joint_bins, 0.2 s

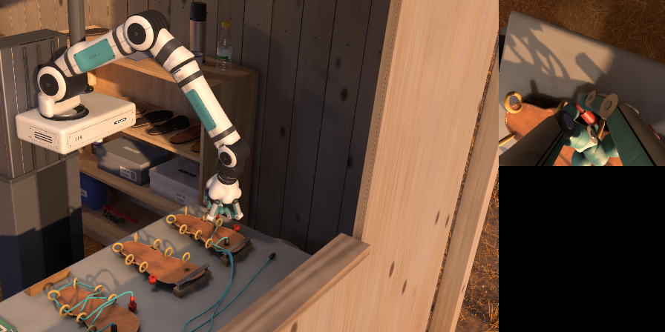R joints -7 50 92 16 55 37, 561 119 56, -30 19 -94, 70 -63 -34, 37, tips 0 26 108, 9 -3 147, 16 22 108, -16 21 108, -10 -4 148. Torso joints 766. Base. Camera 1417 -1241 975, -44 79 -43, 86 51 7

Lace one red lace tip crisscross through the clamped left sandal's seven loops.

135 128 132 152 128 124 59 128 128 128 128 128 128 128 128 128 128 128 128 128 128 128 128 128 128 128
